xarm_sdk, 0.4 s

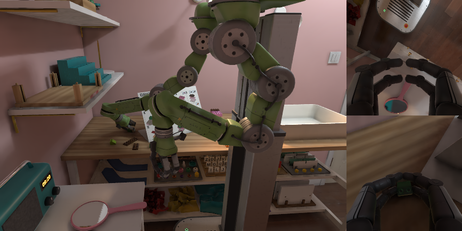R 480 -455 27, -35 -63 -69, -87 49 0, 0, tips 18 -9 141, 18 4 140, -18 22 146, -18 -21 146. L 271 181 119, 0 0 -100, -51 86 0, 4, tips 18 10 131, 18 -11 130, -18 -10 131, -18 10 131. Base. Camera 275 802 562, -5 -94 -34, -100 6 0
right.set_servo_cartesian([480.0, -455.1, 27.1, -179.7, -46.3, -119.8])
right.set_gripper_position(0)
right.move_thumb(18.4, -8.6, 141.5)
right.move_index(18.4, 4.0, 139.7)
right.move_middle(-18.4, 21.6, 145.7)
right.move_ring(-18.4, -20.6, 145.9)
left.set_servo_cartesian([271.4, 180.9, 119.3, 179.9, 0.1, -149.6])
left.set_gripper_position(30)
left.move_thumb(18.4, 9.9, 130.9)
left.move_index(18.4, -10.6, 130.4)
left.move_middle(-18.4, -10.2, 130.6)
left.move_ring(-18.4, 10.0, 131.0)
base.move(0.0, 0.0, 0.0)

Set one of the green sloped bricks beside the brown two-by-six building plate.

right.set_servo_cartesian([479.2, -455.0, 33.2, -179.7, -46.3, -119.8])
right.set_gripper_position(161)
right.move_thumb(18.4, -20.4, 146.4)
right.move_index(18.4, 19.7, 146.9)
right.move_middle(-18.4, 19.6, 146.7)
right.move_ring(-18.4, -19.6, 147.0)
left.set_servo_cartesian([271.2, 180.9, 119.4, 179.9, 0.1, -149.6])
